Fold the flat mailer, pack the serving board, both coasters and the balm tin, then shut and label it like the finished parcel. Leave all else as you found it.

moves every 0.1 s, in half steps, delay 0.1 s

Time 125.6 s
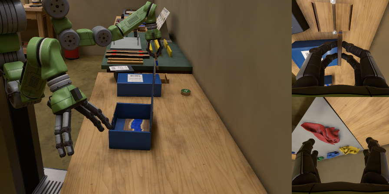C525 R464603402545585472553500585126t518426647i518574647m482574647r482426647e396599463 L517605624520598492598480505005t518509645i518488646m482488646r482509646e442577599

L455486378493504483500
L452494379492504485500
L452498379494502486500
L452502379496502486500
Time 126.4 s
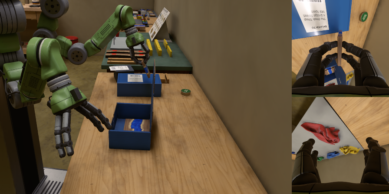C525 R464603402545585472553500585126t518426647i518574647m482574647r482426647e397599463 L500601573542590487591458503005t518509645i518488646m482488646r482509646e415596578

L453508381501500494500
L454510380502500496500
L454508380502500496500
L456508379505500496500
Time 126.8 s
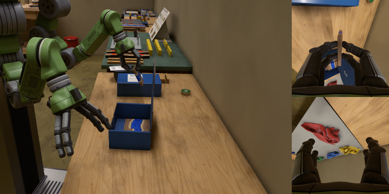C525 R464603402545585472553500585126t518426647i518574647m482574647r482426647e396599463 L490603548547587488588453502005t518509645i518488646m482488646r482509646e407600573

L461508379505500498500
L464506376506500501500
L469504376508500502500
L476500380508500502500
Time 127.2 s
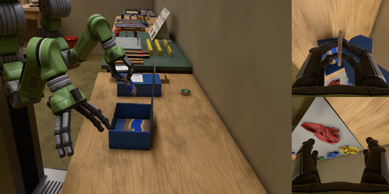C525 R464603402545585472553500585126t518426647i518574647m482574647r482426647e396599463 L482605522548587493587452501005t518509645i518488646m482488646r482509646e407600565

L485498394508500502500
L491498429505500503500
L495498468502500501500
L498498492
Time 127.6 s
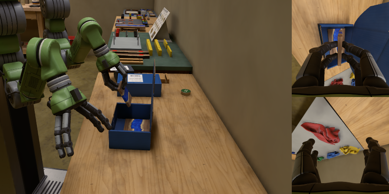C525 R464603401545585472553500585126t518426647i518574647m482574647r482426647e396599463 L479605501547588499588453498005t518509645i518488646m482488646r482509646e412594552

hold
L500498504
hold
hold
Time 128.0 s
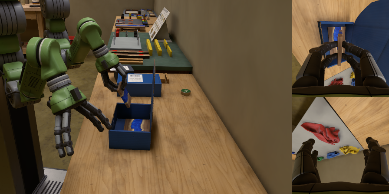C525 R464603402545585472553500585126t518426647i518574647m482574647r482426647e396599463 L479605499547588499588453498005t518509645i518488646m482488646r482509646e412594551

hold
L498498504
L499498506
hold
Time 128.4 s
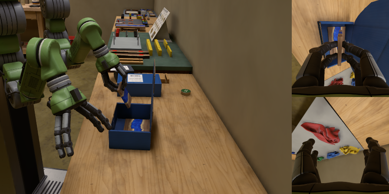C525 R464603401545585472553500585126t518426647i518574647m482574647r482426647e396599463 L479605499547588499588453498005t518509645i518488646m482488646r482509646e412594551

hold
hold
L527524501499500497500
L555550500500500496500
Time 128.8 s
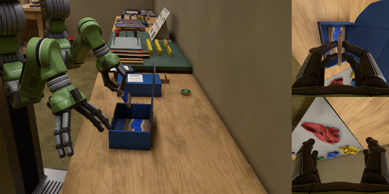C525 R464603402545585472553500585126t518426647i518574647m482574647r482426647e396599463 L479605500547588499588453498005t518509645i518488646m482488646r482509646e412594552

L568564500500500496500
L565566501500500496500
L555568503
L543568500497500496500
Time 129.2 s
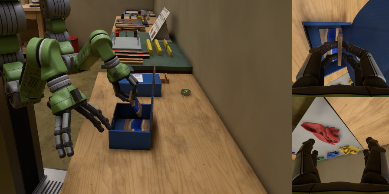C525 R465603401545585472553500585126t518426647i518574647m482574647r482426647e396599463 L490616499549587500587451498005t518509645i518488646m482488646r482509646e417600551

L527552501
L512534502t500484492i500525487m500525487r500476487
Lt500494498i500509497m500509497r500491497
L501502503t500501500i500499500m500499500r500501500
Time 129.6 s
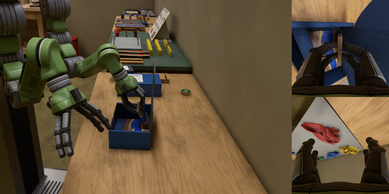C525 R464603402545585472553500585126t518426647i518574647m482574647r482426647e396599463 L498628499550587499587450498005t518509645i518488646m482488646r482509646e418604551

L496500503499500502500t500501500m500499500
L495502502500500504500t500501499i500498499m500499499r500501499
L492504502500500504500t500502499m500498499r500501499
L492506502500500504500t500506500i500495500m500495500r500507500
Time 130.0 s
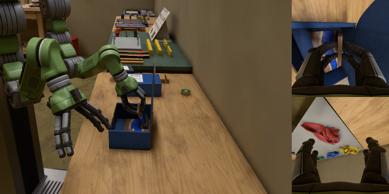C525 R464603402545585472553500585126t518426647i518574647m482574647r482426647e396599463 L498629499549587499587451498009t518511646i518486646m482486646r482511646e418604552

L492508502500500504500t500510500i500490500m500489500r500512500
L492506502500500504500t500505501i500496501m500496501r500506501
L493508501501500507500t500507501i500493501m500493501r500508501
L495510502501500507500t500510501i500491501m500491501r500510501
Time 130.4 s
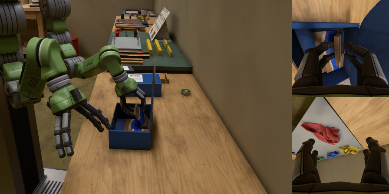C525 R464603402545585472553500585126t518426647i518574647m482574647r482426647e396599463 L497631500546589499589454499025t518519646i518478646m482478646r482519646e418604552

L496512503501500507500t500511500i500490500m500490500r500510500
L496512503500500509500r500508500
L496512503500500509500
L496510503500500509500t500502500i500497500m500497500r500503500
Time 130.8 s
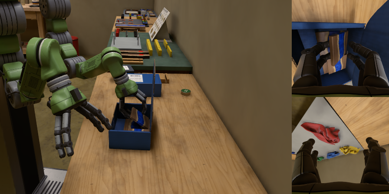C525 R464603402545585472553500585126t518426647i518574647m482574647r482426647e396599463 L496634500541591499591459498044t518529647i518469647m482469647r482529647e420604551

L497512501500500509500t500507500i500493500m500493500r500507500
L499514502500500509500t500508500i500492500m500492500r500508500
L501516503500500509500t500506500m500494500
L501514503500500509500
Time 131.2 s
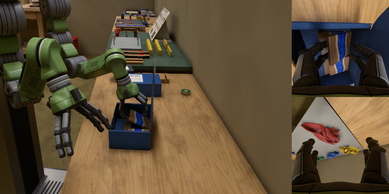C525 R464603402545585472553500585126t518426647i518574647m482574647r482426647e396599463 L496637500534594500594466498056t518535647i518464647m482463647r482535647e421603550

L502514501500500509500
L501516503500500509500
L499512502499500506500
L497506501500500504500
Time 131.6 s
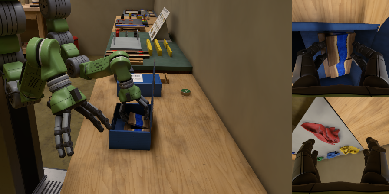C525 R464603402545585472553500585126t518426647i518574647m482574647r482426647e396599463 L496641500528596500596472498061t518538647i518460646m482460647r482538647e424602550

L496502503
L496500503
L492500502
L487500502
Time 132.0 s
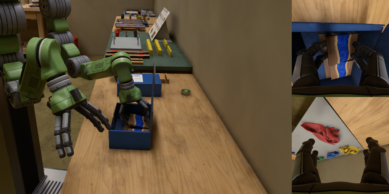C525 R464603402545585472553500585126t518426647i518574647m482574647r482426647e396599463 L496642500526597500597474498061t518538647i518460646m482460647r482538647e424602550

L485500503
L483498502
Li500501500m500501500
Li500502500m500502500
